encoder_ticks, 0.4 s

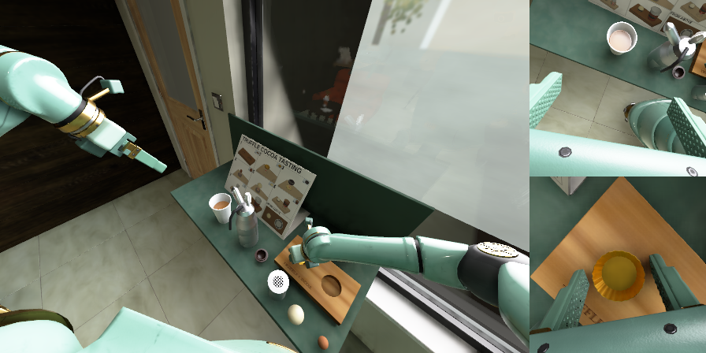R joints 67 17 -110 89 65 -65 -98, 415 -28 40, 26 14 -96, 47 -88 0, 64. L joints -4 82 32 126 -123 109 -22, 367 395 427, 42 -16 -90, -35 -94 1, 110. Torso joints 494. Base. Head 15 42. Camera 106 23 679, 72 20 -67, 27 -96 0
2809,2238,792,3065,2782,1307,928,64,2000,2980,2413,3481,653,3293,1803,110,494,0,0,2048,2224,2522

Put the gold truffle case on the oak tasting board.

2837,2250,798,3136,2797,1264,967,67,2000,2980,2414,3481,652,3294,1802,110,494,0,0,2048,2224,2522
